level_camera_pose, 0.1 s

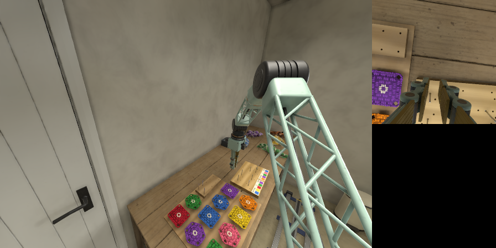R 371 635 802, 1 100 1, 72 -2 70, 20. Base. Camera 776, 0 34 94, 100 0 0
R593659450501600501572498570020 B500500500

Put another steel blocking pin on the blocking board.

R580659446500600500572500570020
